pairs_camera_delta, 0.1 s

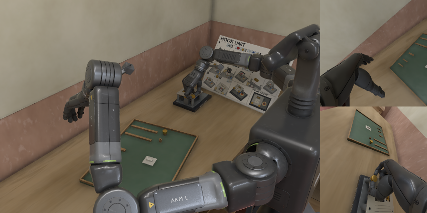R 160 -44 1479, 2 84 54, -77 36 -53, 11, tips 17 29 107, 18 65 108, 6 45 62, -11 43 56, -22 42 51. L -202 48 877, 1 84 55, 78 34 -53, 96, tips 15 12 123, 21 -106 124, 4 -106 125, -13 -107 122, -28 -104 102. Base. Camera 845, -1 -84 -55

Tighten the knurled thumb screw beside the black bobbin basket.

R: position x=-1 y=+0 z=-1 rotation rx=-0.3 ry=-16.7 rz=-11.1 grip=-5 thumb thumb_x=+0 thumb_y=+5 thumb_z=+0 index index_x=+0 index_y=+0 index_z=+0 middle middle_x=+0 middle_y=-1 middle_z=+12 ring ring_x=+1 ring_y=-3 ring_z=+10 little little_x=+1 little_y=-3 little_z=+9 | L: position x=-1 y=+0 z=+0 rotation rx=+0.1 ry=+0.0 rz=+0.0 | base forward=+0 left=+0 turn_left=+0.0
